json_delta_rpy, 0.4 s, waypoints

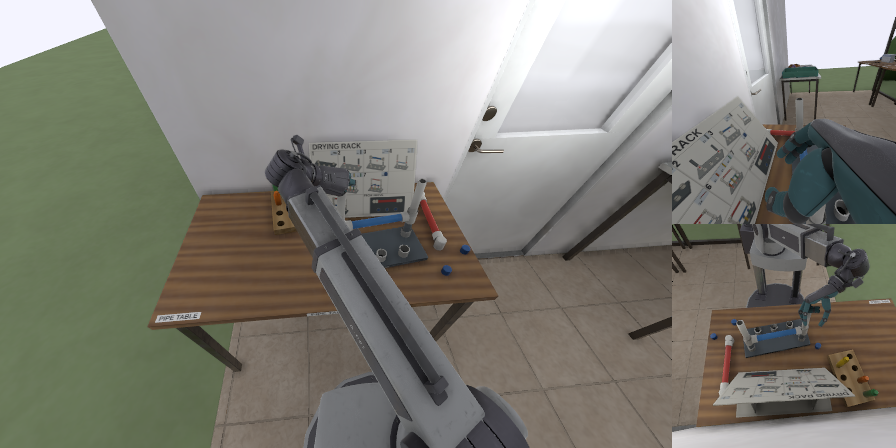R 639 249 277, 67 1 -74, 3 -100 1, 41, tips 15 19 122, 24 75 123, 7 76 123, -9 31 79, -15 32 69. Base. Camera 34 181 748, 67 8 -74, 12 -99 0

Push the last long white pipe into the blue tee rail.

{"arm": {"position": {"x": 4.4, "y": 0.8, "z": -0.6}, "rotation": {"roll": 1.1, "pitch": -2.6, "yaw": 0.1}, "thumb": {"thumb_x": 0.0, "thumb_y": -0.1, "thumb_z": 0.0}, "index": {"index_x": 0.0, "index_y": 0.1, "index_z": 0.0}, "middle": {"middle_x": 0.0, "middle_y": -0.4, "middle_z": 0.0}, "ring": {"ring_x": 0.1, "ring_y": 0.0, "ring_z": -3.1}, "little": {"little_x": -7.2, "little_y": 2.1, "little_z": 5.8}}, "base": {"forward": 0.0, "left": 0.1, "turn_left": 0.0}}
